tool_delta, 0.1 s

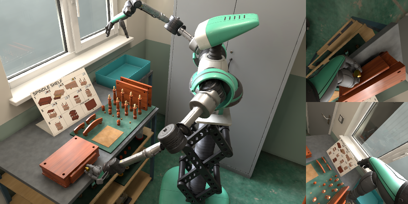R -188 541 1450, 0 100 0, -99 0 14, 96, tips 15 -12 123, 21 106 124, 4 106 125, -13 107 122, -28 104 102. L -306 1062 913, -86 7 51, -6 -100 3, 0, tips 6 -37 124, 27 -58 125, 7 -45 69, -10 -42 62, -22 -41 55. Base. Camera 1112, 2 57 82, 100 -3 0

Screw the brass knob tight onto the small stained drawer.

R500500500 L500499500500500500502t494502499i503498500m500500500r500500500l500500500 B500500500
